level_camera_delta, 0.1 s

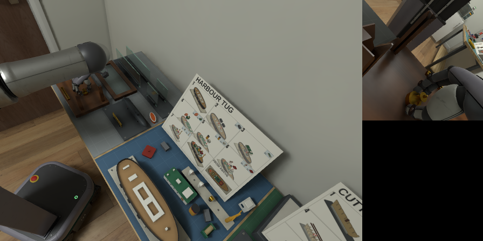R -356 726 656, 0 100 0, -81 1 -59, 19, tips 13 22 105, 20 53 106, 5 52 105, -9 37 47. Base. Camera 1565, 12 80 59, 99 -15 0

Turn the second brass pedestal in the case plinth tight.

R502500500500571500485t503519494i499489497m500494498r500500500 B500500500
